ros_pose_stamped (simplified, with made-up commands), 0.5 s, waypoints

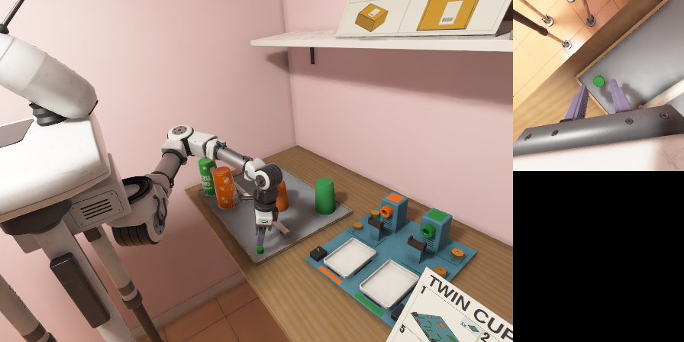R 551 -24 873, -23 12 -97, 45 89 0, 38. Base. Camera 271 -697 1508, 37 80 -48, 86 -48 -15
pose: {position: {x: 0.5513, y: -0.0240, z: 0.8729}, orientation: {x: -0.229, y: -0.965, z: -0.031, w: 0.125}}
gripper: {position: 0.0377}
base: {forward: 0.0000, left: 0.0000, turn_left: 0.000}

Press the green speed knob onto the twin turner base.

pose: {position: {x: 0.5488, y: -0.0233, z: 0.8302}, orientation: {x: -0.229, y: -0.964, z: -0.029, w: 0.129}}
base: {forward: 0.0001, left: -0.0001, turn_left: 0.000}
